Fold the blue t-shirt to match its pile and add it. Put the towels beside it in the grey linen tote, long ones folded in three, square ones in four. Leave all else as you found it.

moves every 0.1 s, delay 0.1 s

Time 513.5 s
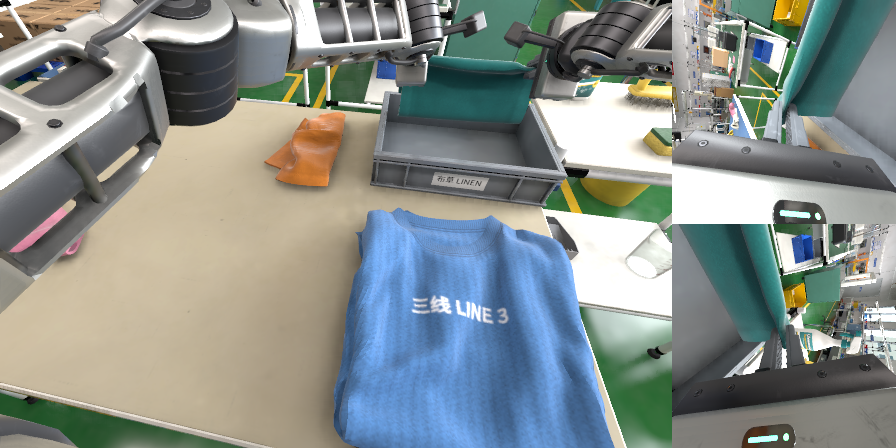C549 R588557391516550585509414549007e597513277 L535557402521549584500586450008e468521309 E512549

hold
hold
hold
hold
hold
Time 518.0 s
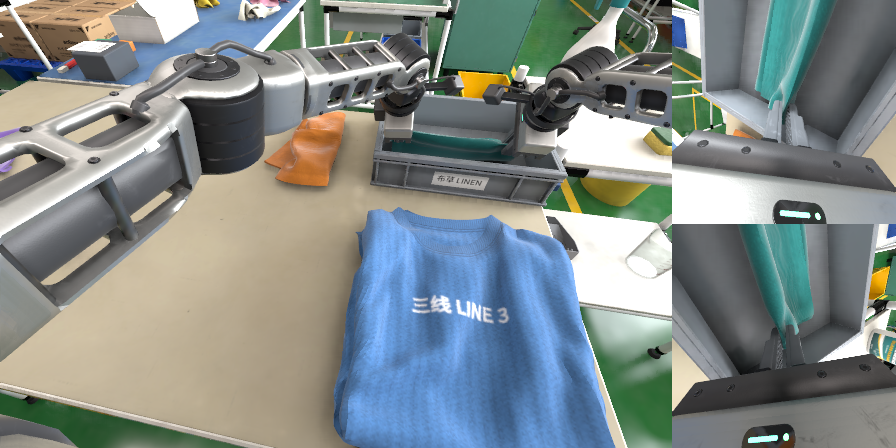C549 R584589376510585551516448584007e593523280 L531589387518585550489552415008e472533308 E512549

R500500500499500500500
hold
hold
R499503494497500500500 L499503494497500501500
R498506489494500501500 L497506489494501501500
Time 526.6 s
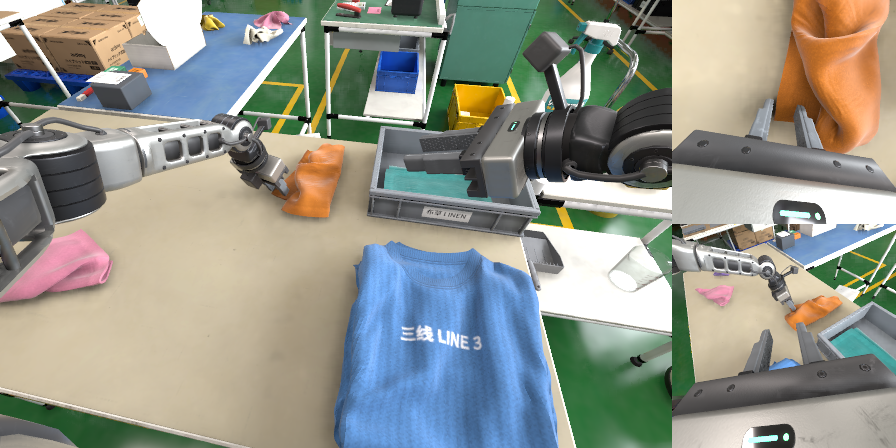C549 R524557328429545554557491582034e618520254 L463626386523592532587496451031e424549306 E512549

L503502498500500500492
L504501498
L504501498500500500490
L505502497
L505502497
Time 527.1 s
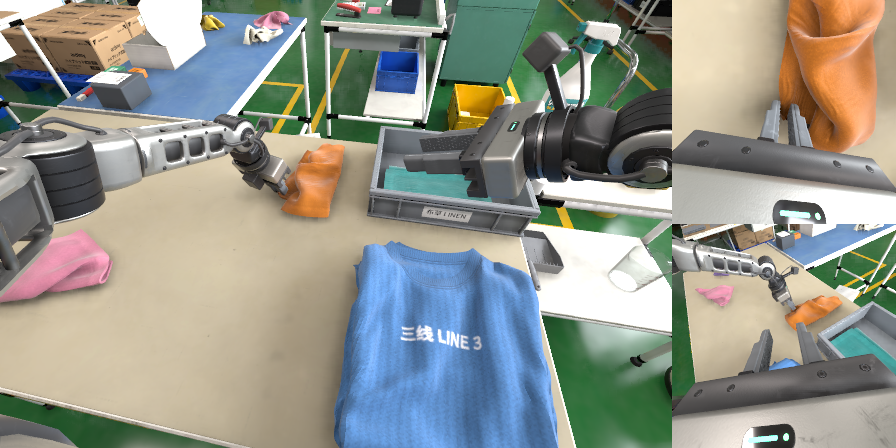C549 R524557328429545554557491582034e618520254 L465626385523592532587495451013e424549306 E512549

hold
hold
hold
L501502499500500500494
L501502499500500500494
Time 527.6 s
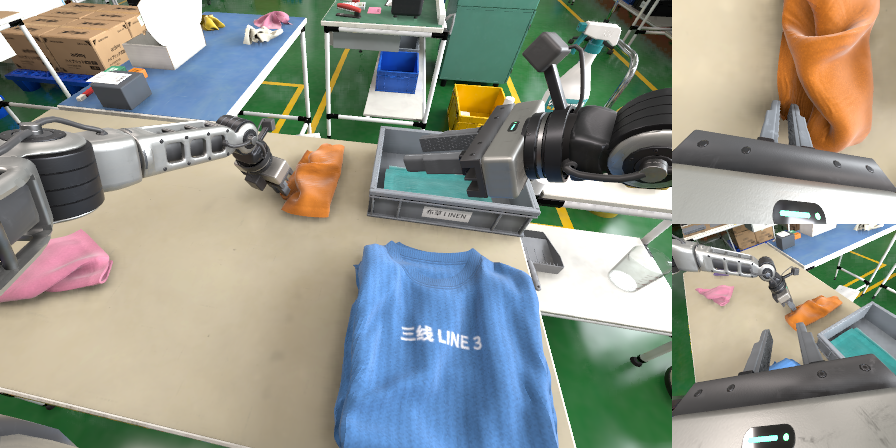C549 R524557328429545554557491582034e618520254 L466626384523592532587495451012e424549306 E512549

hold
hold
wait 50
L497491499500500502500
L495480500501500503500
L495472501502500503500
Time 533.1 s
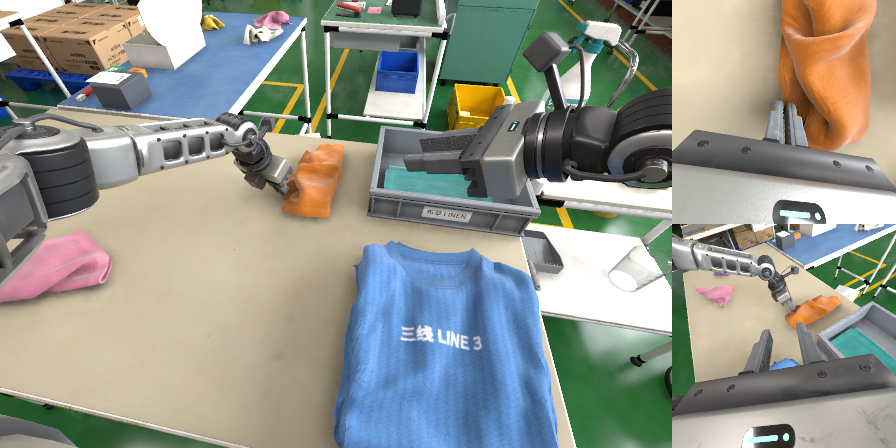C549 R524557328429545554557491582034e618520254 L465622384521592533587498451005e422546306 E512549

L496471500
L497469500502502502500
L500466499503504503500
L502465498503505503500
L502465499502505503500e493479500
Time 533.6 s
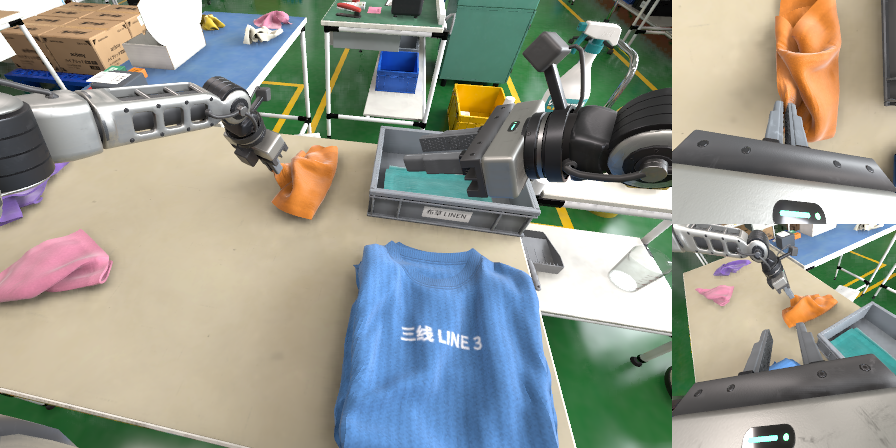C549 R524557328429545554557491582034e618520254 L465605384519591536585504447005e415537306 E512549

L501465499502505503500
L501465499503505503500
L502465498503505503500
L502465498503505503500
L502464499502505503500
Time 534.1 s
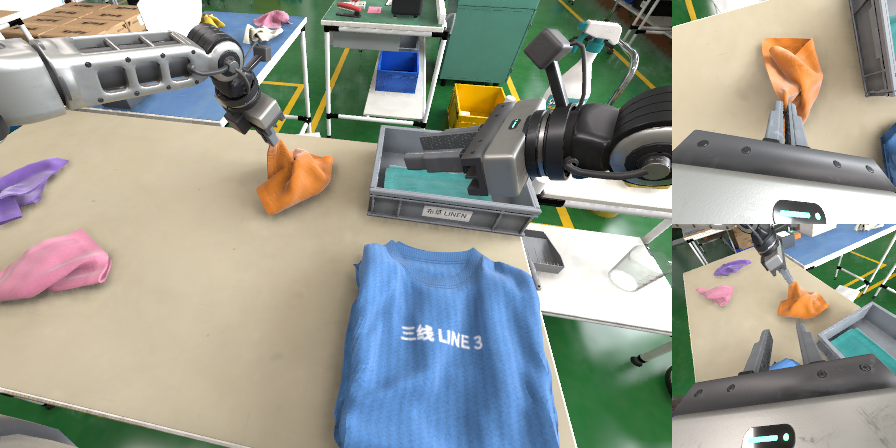C549 R524557328429545554557491582034e618520254 L465586383517590539579511440005e412527305 E512549

L501465498502505503500
L500464494503507504500
L498463490504510505500
L498462489504512506500
L498463489503512507500
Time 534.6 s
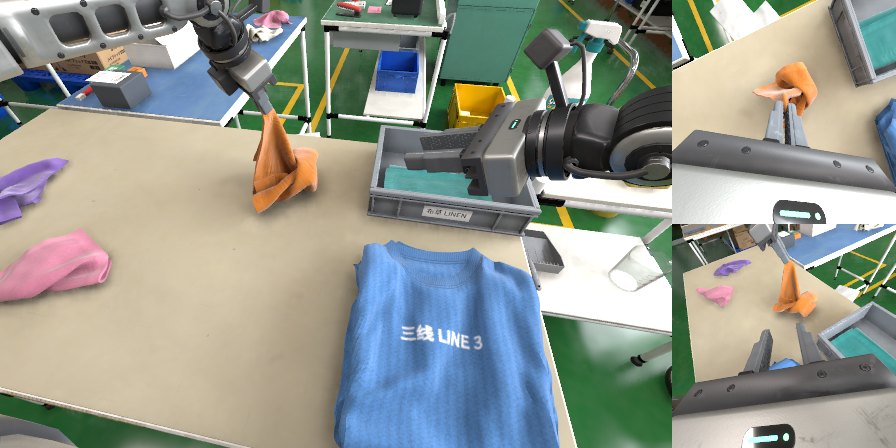C549 R524557328429545554557491582034e619520254 L465566379516589542567522429005e408519303 E512549

L498463489503511507500
L498463488504512507500
L498463488504512506500
L498463488503512506500e495482493
L498463489503511507500
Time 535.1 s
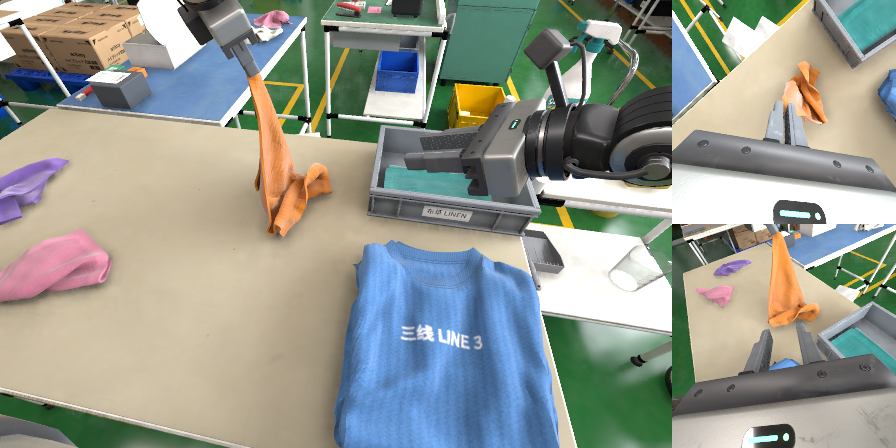C549 R524557328429545554557491582034e619520254 L464547373515588545547534419005e405511299 E512549

L498463488503511507495
L497465485503512507500
L496466483502512507500
L496467482502512508500
L497468482502512508500
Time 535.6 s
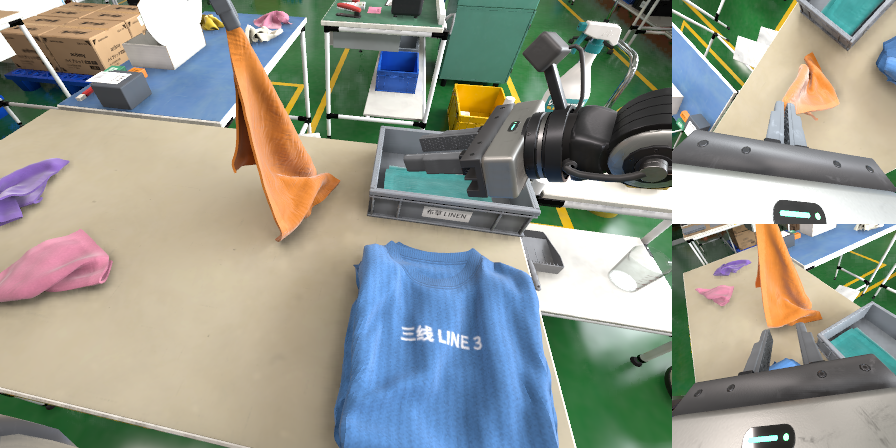C549 R524557328429545554557491582034e619520254 L462528365512588547524543413003e403504296 E512549

L497467482502512508500
L496467481501513508500
L497467481501513508500
L497468482502512508500
L497468482502512508500
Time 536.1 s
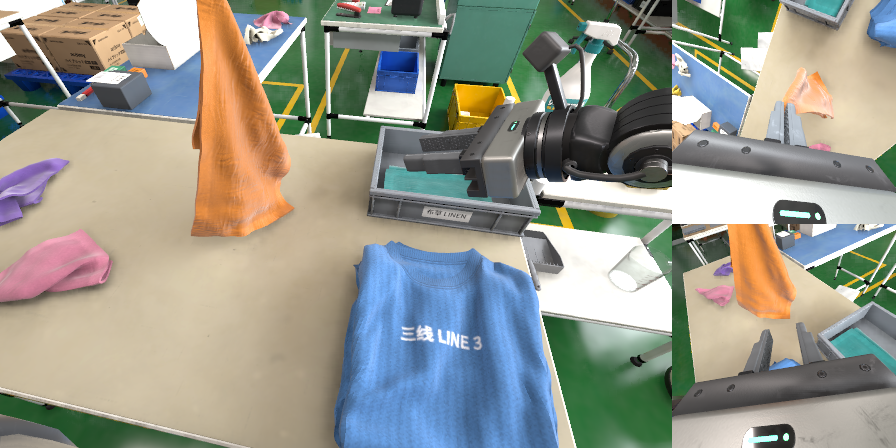C549 R524557328429545554557491582034e618520254 L461511355510588547497547412003e403497292 E512549

L496470483502511508500
L498481489501507505500
hold
L500500500
hold
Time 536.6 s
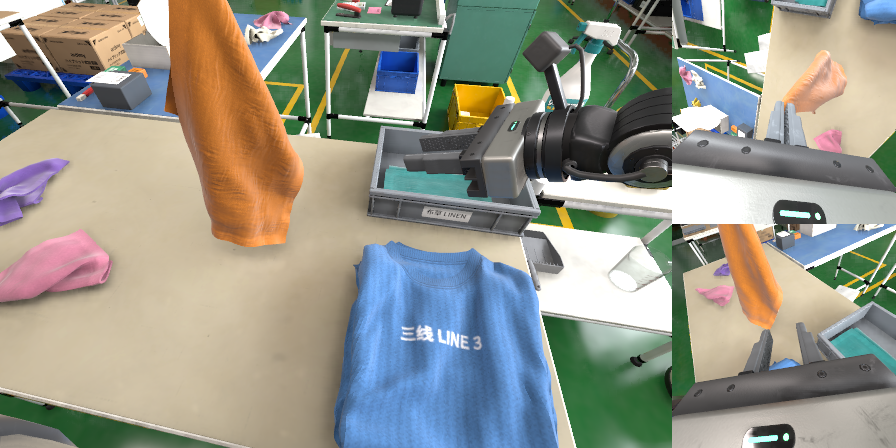C549 R524557328429545554557491582034e618520254 L460502350509588547485548414003e404493291 E512549

hold
hold
L500500501500501500500 E504494
E515475
E528453
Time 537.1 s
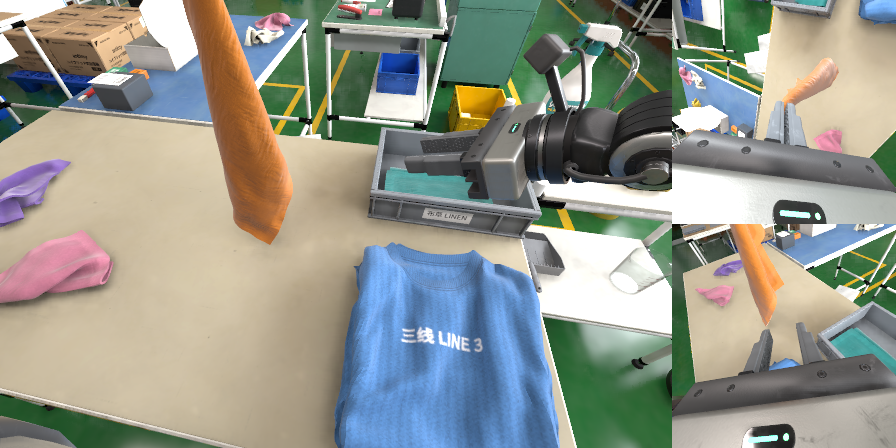C547 R526558328430545556558491581034e619520251 L462503351510588547483548414003e405494292 E513547

E535442
E529452
hold
hold
hold
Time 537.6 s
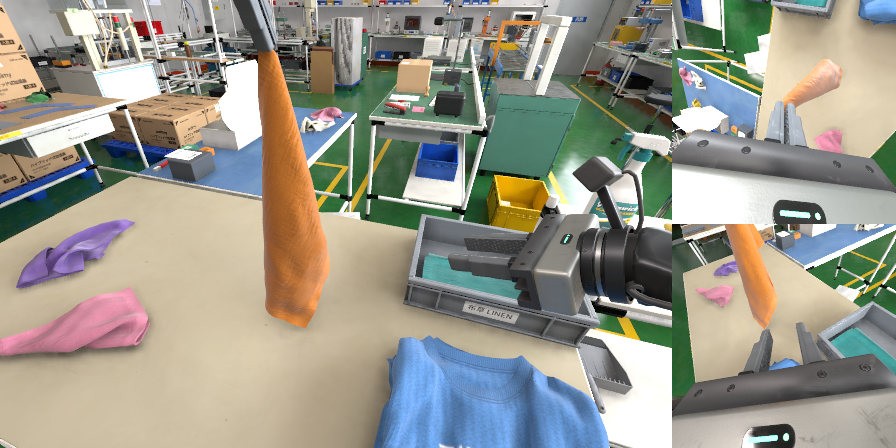C535 R539564320438545564569491572034e621526233 L479509352516588545471548417003e415500302 E520535

hold
hold
hold
hold
hold
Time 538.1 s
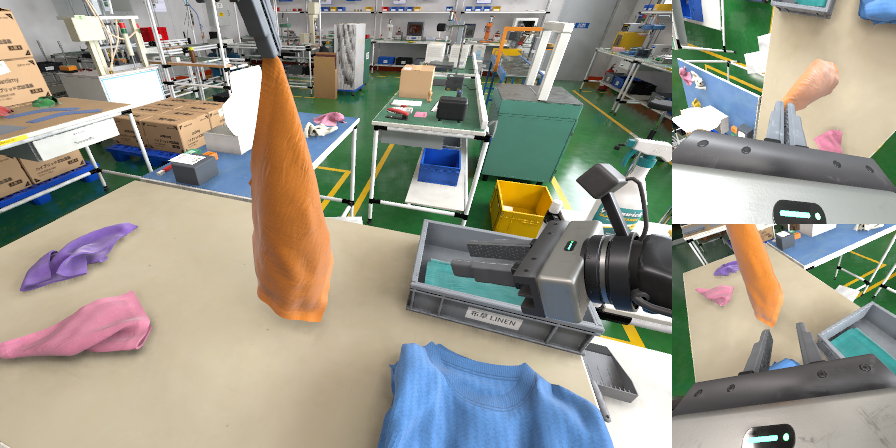C534 R540564320438545565569491572034e621526232 L479509352516588545471548417003e415500302 E520534

hold
hold
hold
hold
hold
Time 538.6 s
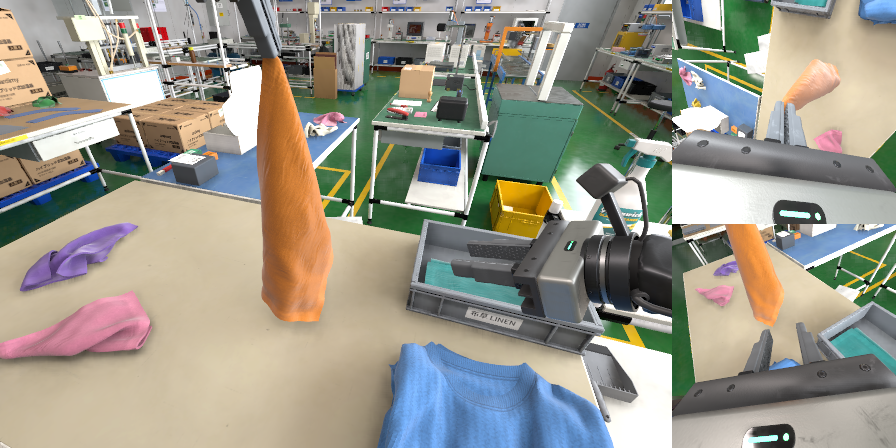C534 R540564320438545565569491572034e621526232 L479509352516588545471548417003e415500302 E520534

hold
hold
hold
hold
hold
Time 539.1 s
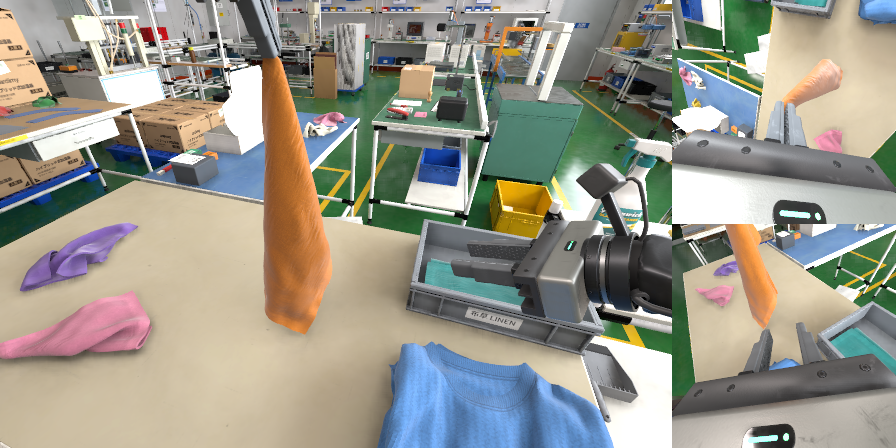C534 R540564320438545565569491572034e621526232 L479509352516588545471548417003e415500302 E520534

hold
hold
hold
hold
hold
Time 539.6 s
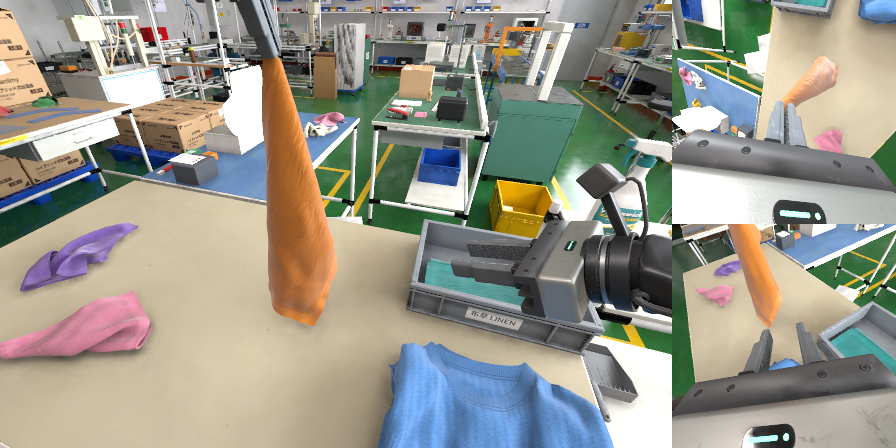C534 R540564320438545565569491572034e621526232 L479509352516588545471548417003e415500302 E520534

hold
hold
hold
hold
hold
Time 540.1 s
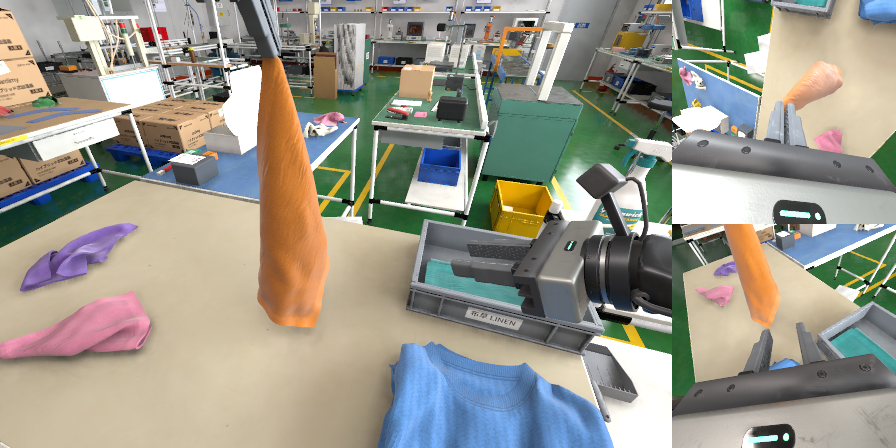C534 R540564320438545565569491572034e621526232 L479509352516588545471548417003e415500302 E520534

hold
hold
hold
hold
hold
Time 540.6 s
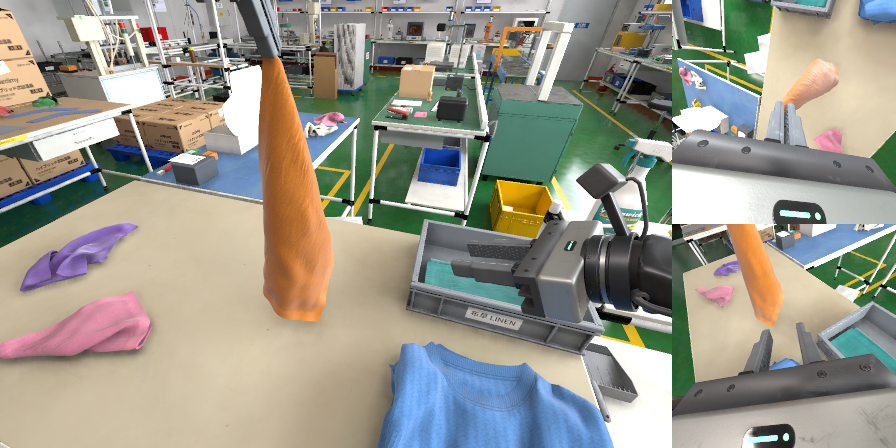C534 R540564320438545565569491572034e621526232 L479509352516588545471548417003e415500302 E520534

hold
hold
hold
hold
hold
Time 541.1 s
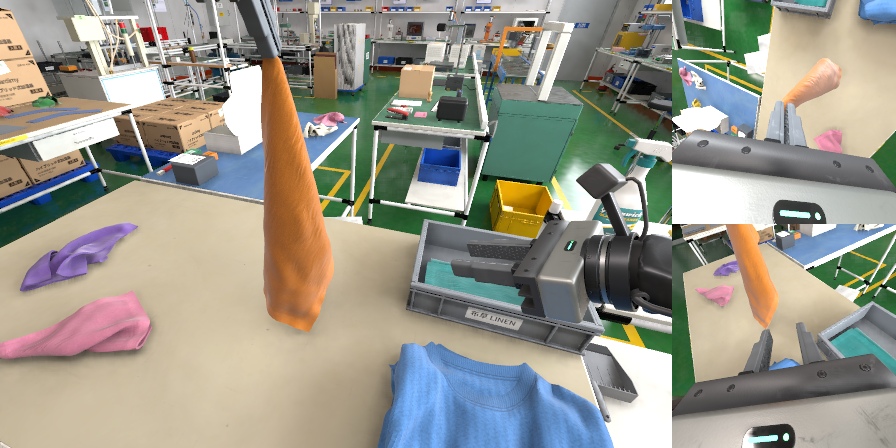C534 R540564320438545565569491572034e621526232 L479509352516588545471548417003e415500302 E520534

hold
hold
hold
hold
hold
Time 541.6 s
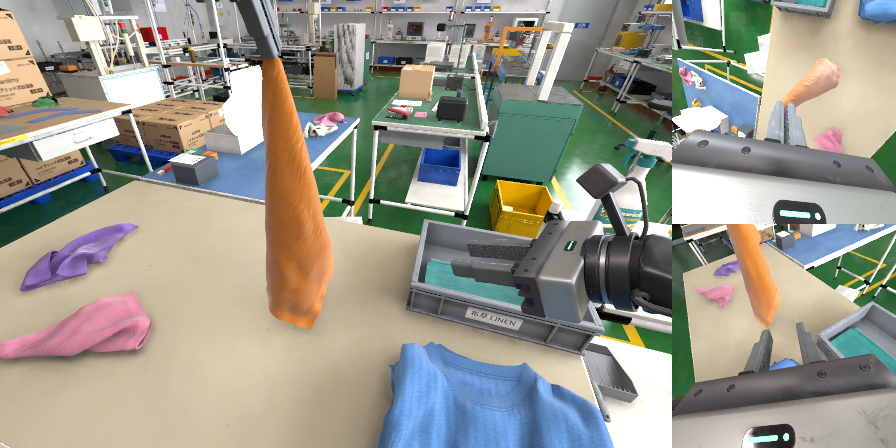C534 R540564320438545565569491572034e621526232 L479509352516588545471548417003e415500302 E520534

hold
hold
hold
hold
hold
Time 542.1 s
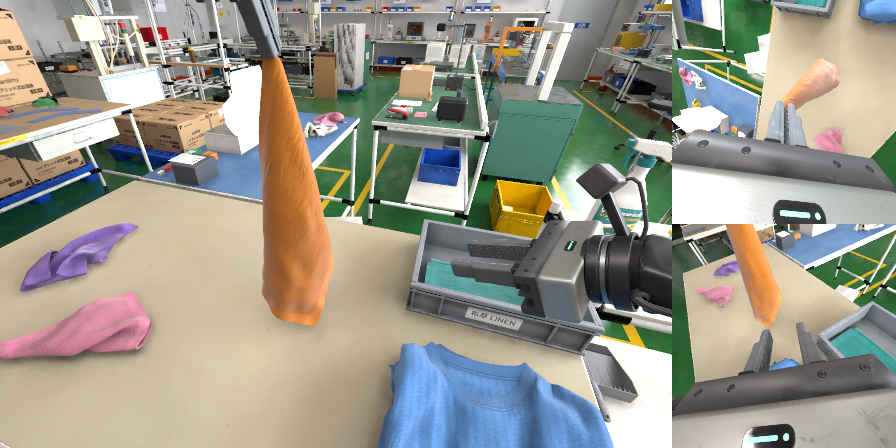C534 R540564320438545565569491572034e621526232 L479509352516588545471548417003e415500302 E520534

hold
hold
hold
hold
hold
